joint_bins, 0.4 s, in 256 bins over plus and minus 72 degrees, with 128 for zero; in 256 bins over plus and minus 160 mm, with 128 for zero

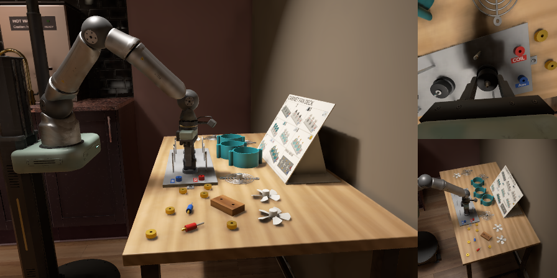R joints 40 46 33 98 -32 46 19, 556 -156 55, -1 0 -100, -19 -98 0, 45. Torso joints 531. Camera 559 -1179 374, 7 97 -23, 100 -7 -2

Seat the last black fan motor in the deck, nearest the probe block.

128 128 127 129 127 125 129 81 128
